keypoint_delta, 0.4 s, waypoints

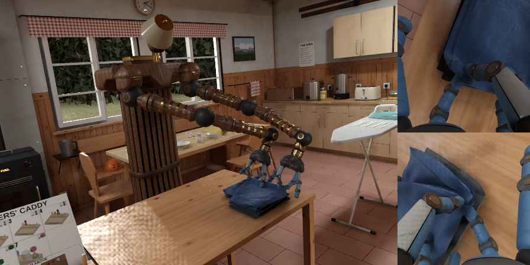R 245 620 1588, -50 85 -18, 80 53 29, 2, tips 0 -12 177, 126 0 173, 1 10 176, -115 0 177. L 379 619 1424, -49 85 -19, -80 -53 -29, 3, tips 0 12 178, 115 0 177, -1 -10 176, -116 0 177. Base. Camera 1481, -2 20 98, 100 10 0

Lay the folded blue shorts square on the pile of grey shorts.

R504502505503503504496498502t500528479i503500498m500462467r500500500 L504503506503502502496497499t500470478i501500500m501538468r499500500 B500500500
